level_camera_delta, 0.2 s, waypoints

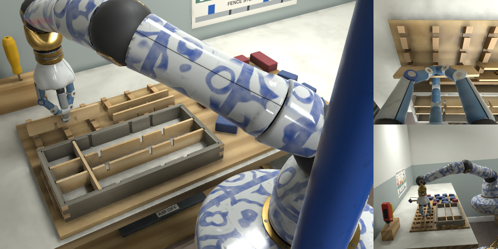R -299 556 777, 0 100 0, 100 0 1, 0, tips 0 -5 145, 5 3 145, -11 7 146. Base. Camera 1427, 0 60 80, 100 0 0

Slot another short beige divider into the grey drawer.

R508469490500497500532t500525481i470483471m533480472 B500500500
